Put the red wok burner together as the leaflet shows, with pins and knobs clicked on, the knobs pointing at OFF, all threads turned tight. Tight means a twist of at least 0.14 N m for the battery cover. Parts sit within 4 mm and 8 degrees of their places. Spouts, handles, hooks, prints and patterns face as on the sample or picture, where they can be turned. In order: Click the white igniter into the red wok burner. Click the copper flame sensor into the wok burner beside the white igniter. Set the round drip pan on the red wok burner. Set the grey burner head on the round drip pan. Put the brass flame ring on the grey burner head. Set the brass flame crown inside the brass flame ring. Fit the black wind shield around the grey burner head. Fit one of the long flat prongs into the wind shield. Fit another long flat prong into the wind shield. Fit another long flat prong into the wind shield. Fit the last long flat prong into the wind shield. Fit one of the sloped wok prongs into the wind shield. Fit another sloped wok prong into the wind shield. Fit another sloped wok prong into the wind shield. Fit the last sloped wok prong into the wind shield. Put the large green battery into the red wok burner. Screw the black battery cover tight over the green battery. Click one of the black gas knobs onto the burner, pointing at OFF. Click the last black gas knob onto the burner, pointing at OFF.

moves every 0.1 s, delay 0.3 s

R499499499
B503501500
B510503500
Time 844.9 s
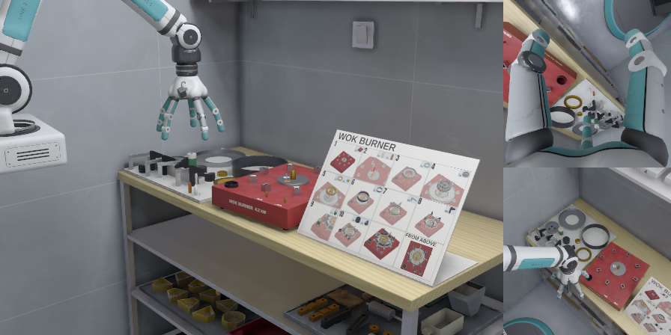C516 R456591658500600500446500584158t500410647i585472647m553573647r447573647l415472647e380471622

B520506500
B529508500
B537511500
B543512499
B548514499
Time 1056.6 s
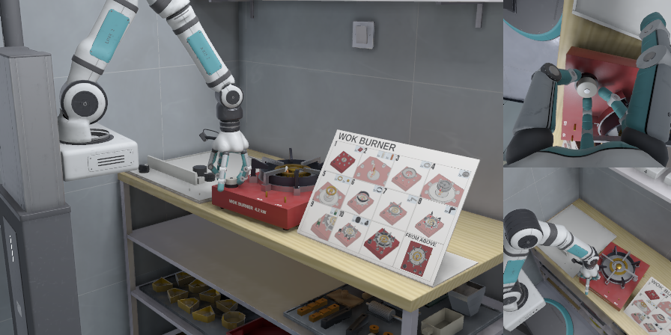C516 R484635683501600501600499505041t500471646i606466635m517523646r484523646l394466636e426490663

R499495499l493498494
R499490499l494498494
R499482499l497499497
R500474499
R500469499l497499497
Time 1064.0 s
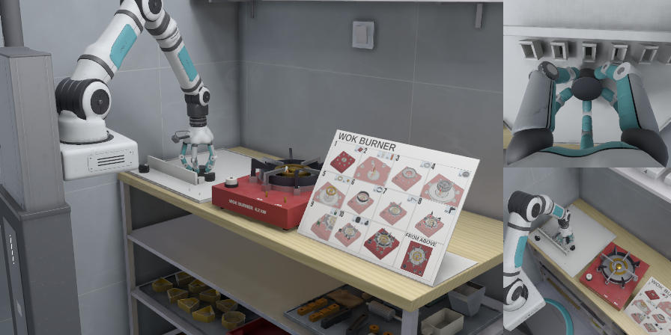C516 R454648763500600500521500598048t500469647i530490647m519526647r481526647l469490647e420509706

Rt500507496i490503495m493491495r508490495l511503495
Rt500510496i486504494m491488494r509487494l514505494
Ri487504494
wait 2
R500490499
R500479499
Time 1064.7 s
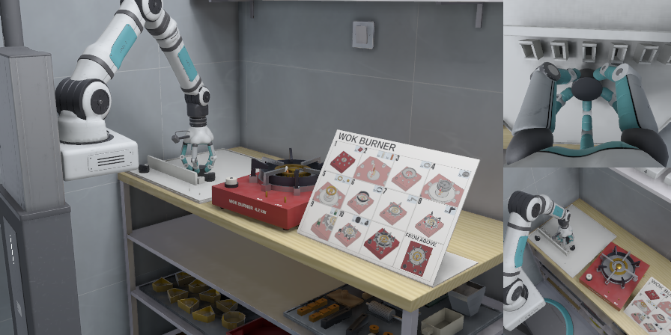C516 R454649763500600500521500598045t500470646i529490646m518525646r481525646l471490646e420509706

R500466498500497500500
R500456496500492500500
R503447490500482500500
R506443482500474500500
R511448468500470500500
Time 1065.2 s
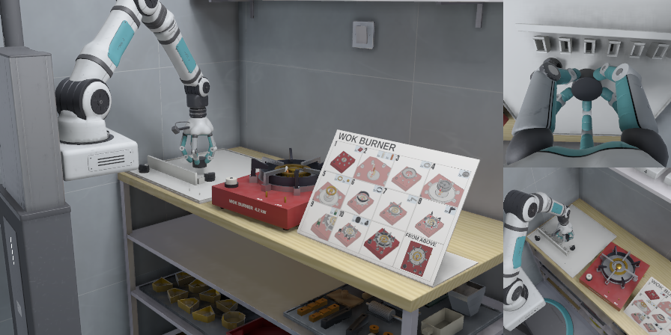C516 R454635763500600500515500599045t500470646i528490646m518525646r481525646l470490646e417502699

R516458455500469501500
R520474446500469501500
R522488440499468500500
R522496437499468499500
R523499437500469499500
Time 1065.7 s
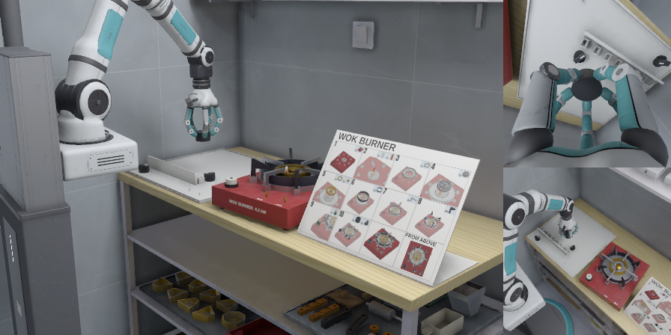C516 R461612745499600501462499593045t500470646i528490646m518525646r481525646l470490646e411489679

R523500437500469500500
R523500437499468500500
R523501437499468499500
R522503437500469499500
R522507438500470499500
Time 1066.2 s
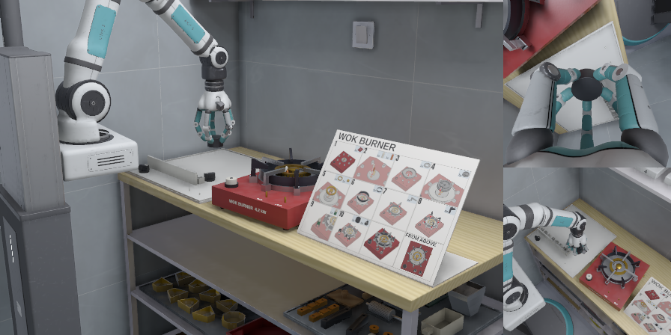C516 R473611711499600501417499556045t500470646i528490646m518525646r481525646l470490646e409484665

R521514444499473500500
R513527464499483500500
R506537485
R501533496i488504495m491490494r509489494
R500522499
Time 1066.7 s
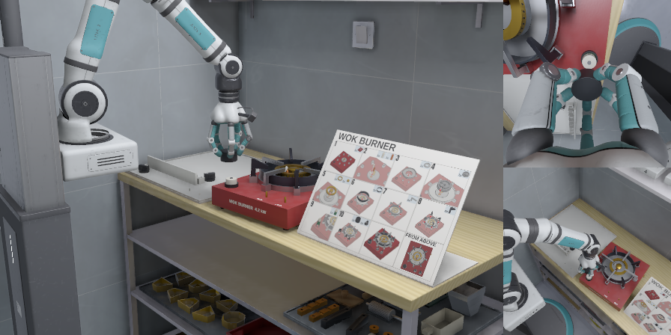C516 R484617683499600501401498511045t500470646i528490646m518525646r481525646l470490646e414485659

R499511499
hold
hold
hold
R500500500
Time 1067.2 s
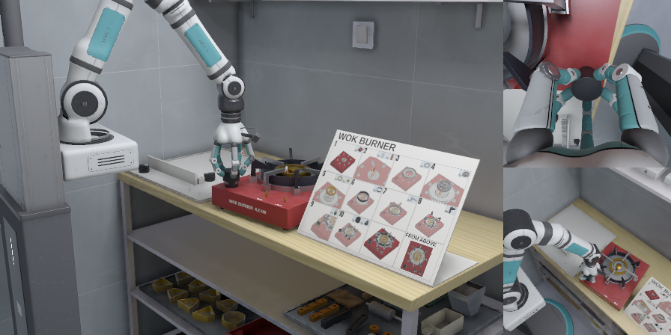C516 R484628682499600501401499510045t500470646i528490646m518525646r481525646l471490646e422488661

R500503500
R500505500500500499500
R500505499
R499504499
R499504499
R499504499
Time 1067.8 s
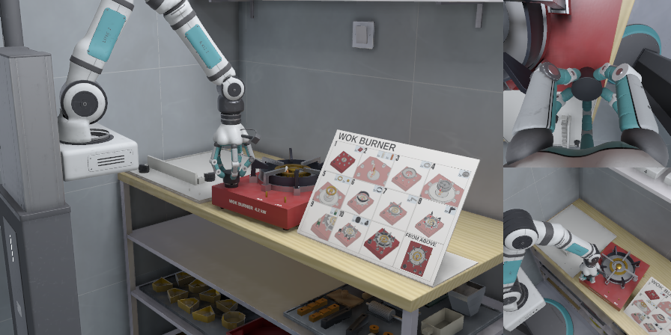C516 R484630682500600501401500510045t500470646i528490646m518525646r481525646l471490646e423489661

hold
hold
R499501500500510500500
R499501500500523500500
R499501500500536500500
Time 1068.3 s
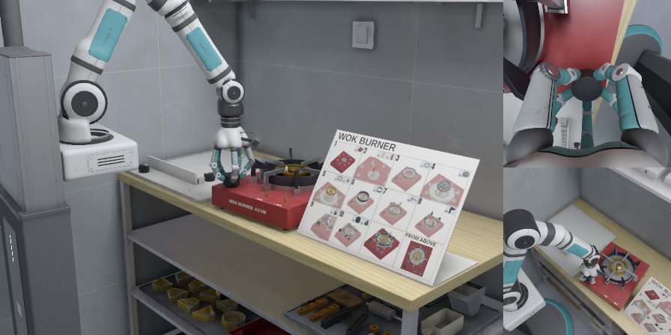C516 R484632682500600501401500510045t500470646i529490646m518525646r482525646l471490646e424489662

R500501500500546500500
R500501500500551500500
R500501500500552500500
R500501500500552500500
R500501500500552500500t500509496m490491495
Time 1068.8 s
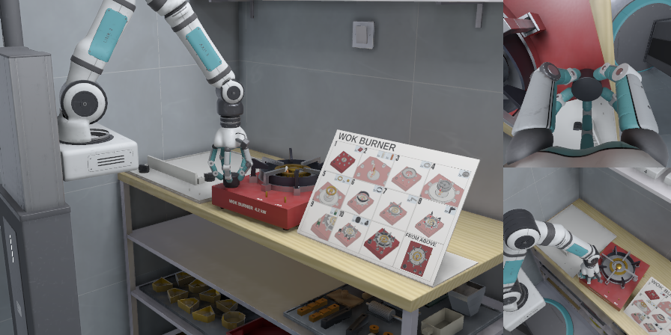C516 R484632682500600500423500563045t500470646i529490646m518525646r482525646l471491646e424489662

R500501499501552500500
R500501499501552500500
R500501500500552500500
R500501500500552500500
R500501499500552500500
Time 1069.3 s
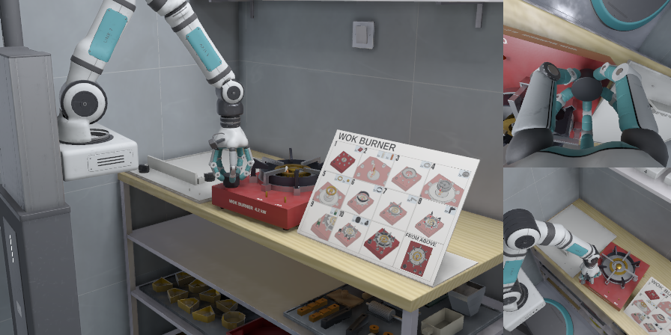C516 R484632682500600500507500600045t500470646i529490646m518525646r482525646l471491646e424489662

R500501499501552500500
R500501499501552500500
R500501499500552500500
R500501499500552500500
R500501499500552500500
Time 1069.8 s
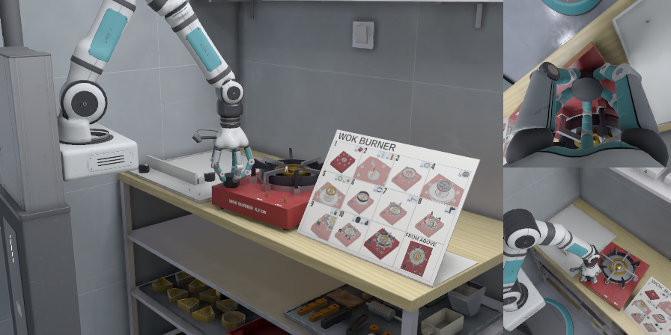C516 R484632682500600500585500552045t500470646i529490646m518525646r482525646l471491646e424489662

R500501499501552500500
R499501499501552500500
R499501499500552500500
R499501499500552500500
R499501499500552500500
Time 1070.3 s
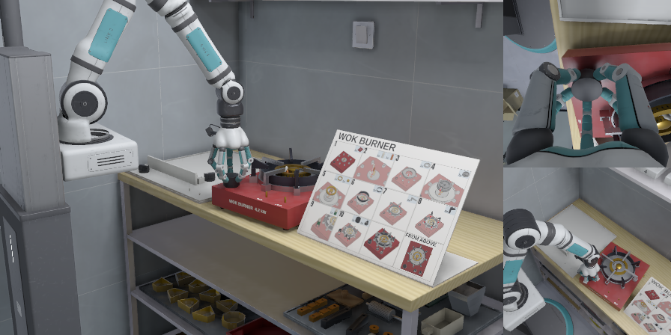C516 R484632682500600500592500460045t500470646i529490646m518525646r482525646l471491646e424489662

R499501499501552500500
R499501499501552500500
R499501499500551500500
R499501499500542500500
R499501499500530500500
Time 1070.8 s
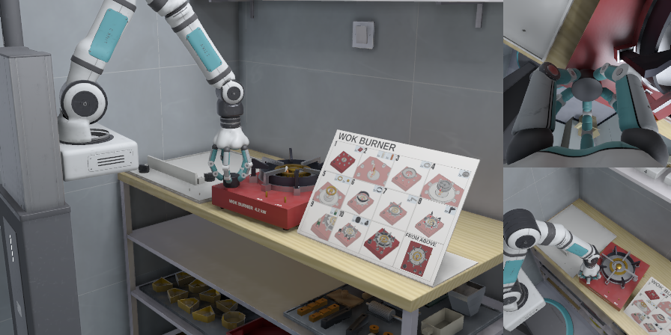C516 R484632682500600500521500402045t500470646i529491646m518525646r482525646l471491646e424489662

R499501499500517500500
hold
hold
hold
R500499499
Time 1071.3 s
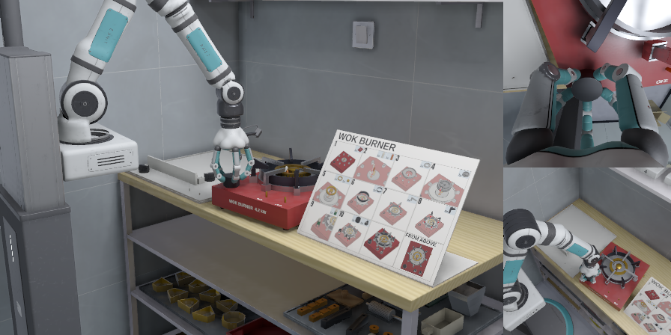C516 R484632682500600500465500406045t500470646i529491646m518525646r482525646l471491646e424489662

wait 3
R499500499t500505498i493503497m494494497r505493497l508503497
Rt500501500i499501500m499499500r501499500l501501500
Rt500499500i501500500m500501500r500501500l499500500
R499501499m500501500
Rt500499500i501500500m500501500r500501500l499500500
Rt500499500m500501500r499501500
Rt500496500i503499500m502503500r497503500l496499500
Ri504498500
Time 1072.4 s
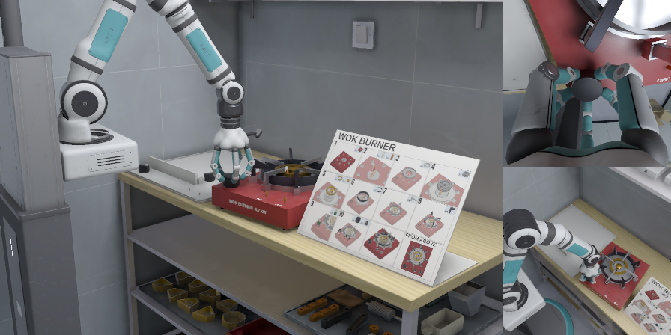C516 R484632682500600500465500406049t500468646i530490646m519526646r481527646l469490646e424490662

Rr499502500l497499500
Rr500501500
Rt500499500m501501500
Ri501500500r499500500l499499500
R499498499
Rt500499500
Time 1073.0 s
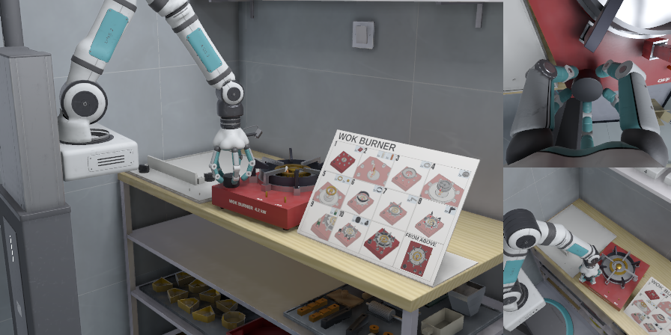C516 R484633682500600500465500406057t500464646i535488647m521530646r479530646l465489646e425490662

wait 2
R500496500501489500500
R500492500501477500500
R500489499500465500500
R499490499500455500500
R499494499500451500500
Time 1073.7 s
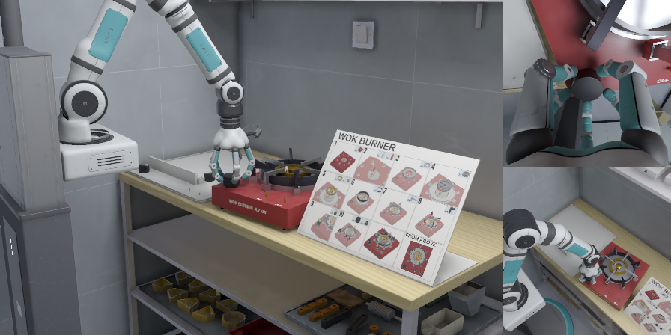C516 R484631682500600500476500403058t500463646i535488647m522530647r478530646l465488646e423489662

R500498499500450500500
R500500499500449500500
R500500499500449500500
R499499499500450500500
R499499499500450500500
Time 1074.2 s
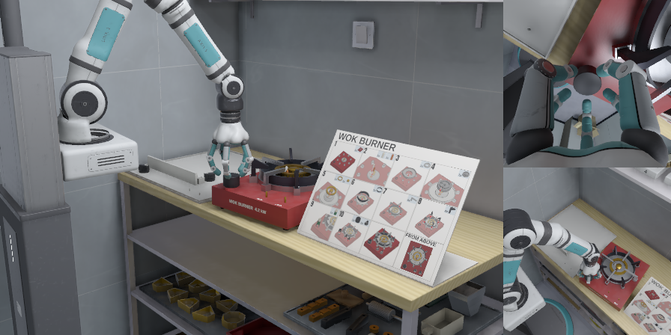C516 R484628682500600500557500418058t500463646i535488647m522530647r478530646l465488646e422488661

R499499499500450500500
R500499499500449500500
R500499499500449500500
R499500499500450500500
R499500499500450500500
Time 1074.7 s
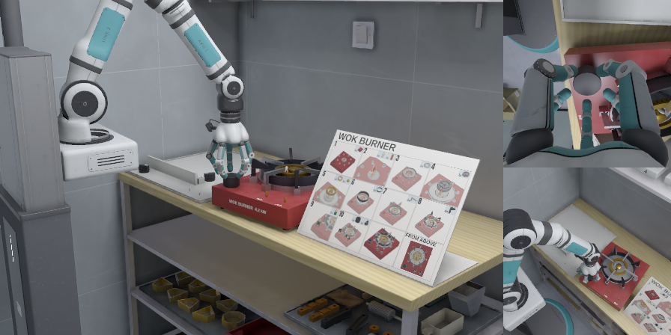C516 R484628682500600500600500498058t500463646i535488647m522530647r478530646l465488646e421488661

R499499500500450500500
R500499500500449500500
R500500499500449500500
R500503499500450500500
R499506499500452500500
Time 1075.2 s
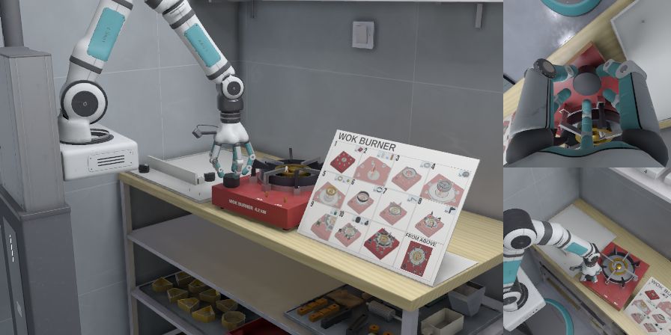C516 R484628682500600500561500579058t500463646i535488647m522530647r478530646l465488646e422488661

R499509499500460500500
R499509499500471500500
R499505499501484500500
R500501499
hold
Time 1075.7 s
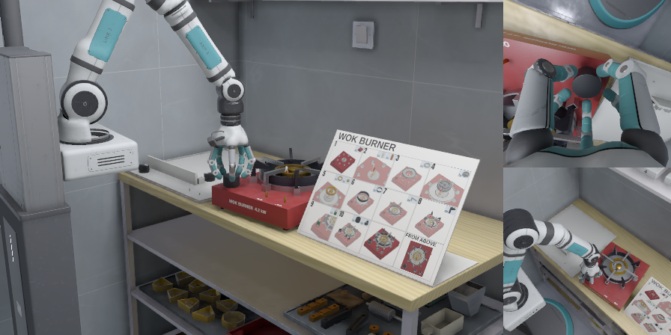C516 R484632682500600500482500598058t500463646i535488647m522530647r478530646l465488646e424490662

hold
Rt500501500i499501500m499499500r501499500l501501500
Rt500504500i495502500m497496500r503497500l504502500
hold
Rt500504500i495501500m497496500r503496500l504501500
Rt500504500i495502500m497496500r503496500l505501500
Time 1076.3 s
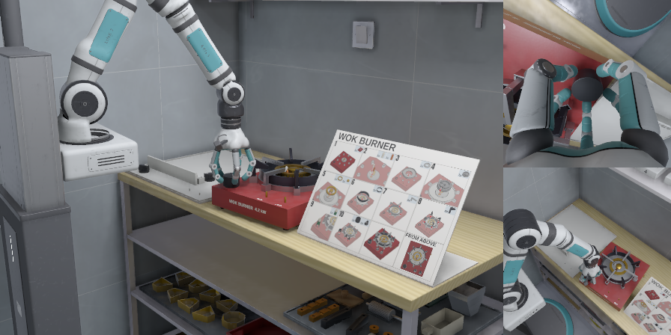C516 R484633682500600500473500596056t500464646i534489647m521529647r479529646l465489646e425490662

Rt500504500i500500499m497496500r503496500
Rt500499500m500499500r501499500l505501500
Rt500502499i495502498m497496498r502497498l504501498
Rt500506497i488504496m494492496r505493496l508503496
Rt500511496i484505494m491488493r508489494l512504494
Rm491488494l513504495
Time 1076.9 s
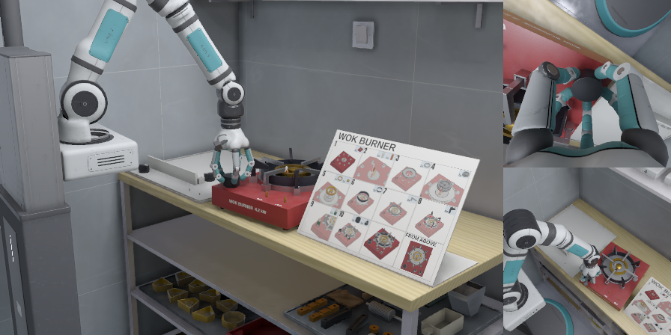C516 R484633682500600500473500596047t500467646i531490646m519525647r482525646l471490647e425490662

Ri486504495
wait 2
R499499499500511499500
R499499499500523499500
R499499499500535500500
R499499499500545500500
R499499499500550500500
R499499499500551500500
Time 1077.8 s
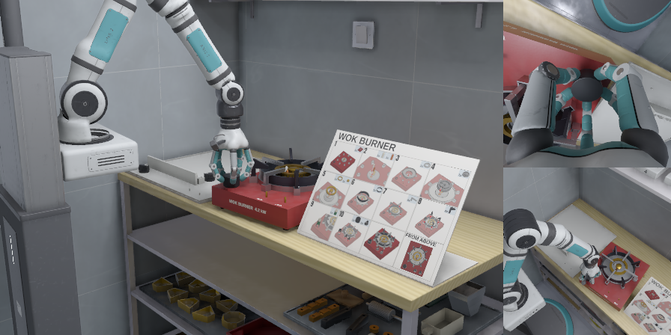C516 R484633682501600500495500600045t500469646i530491646m518525646r482524646l471491646e425490662

R499499499501550500500
R499499499501550500500
R499499499500551500500
R499499499500551500500
R499499499500551500500
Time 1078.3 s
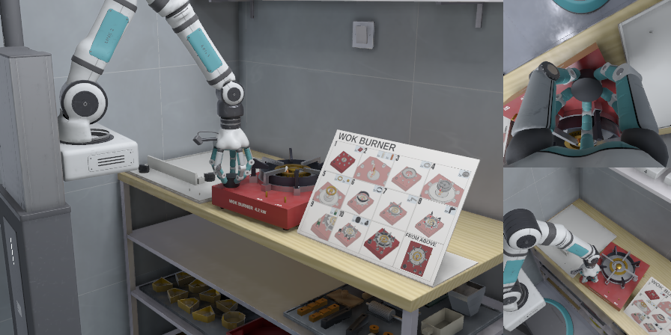C516 R484633682500600500577500564045t500469646i529491646m517525646r482524646l471491646e425490662

R499499499500551500500
R499499500500550500500
R499499500500550500500
R499499500500551500500i486503495m493488494l513504494
R499499500500551499500
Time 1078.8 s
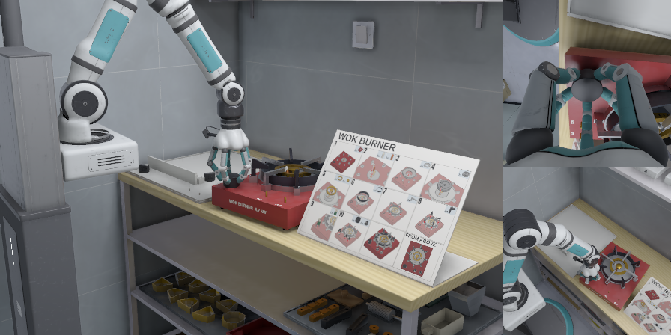C516 R484633682500600500597500475045t500469646i529491646m517525646r482524646l471491646e425490662

R499499500500550499500
R499499500501550500500
R500499500501551500500
R500499500500549500500
R500499500500540500500
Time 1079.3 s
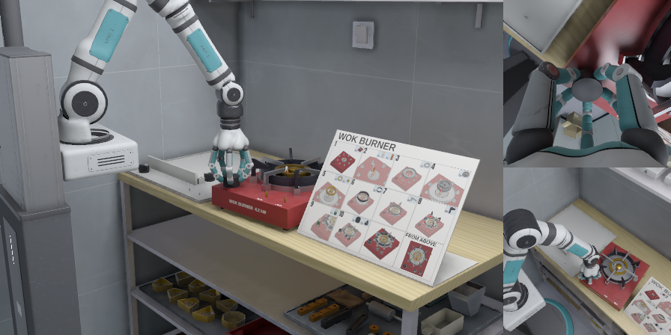C516 R484633682500600500537500407045t500469646i530491646m518525646r483525646l471491646e425490662

R500499500500529500500
R500499500500516500500
hold
Rr507489495l513502494
hold
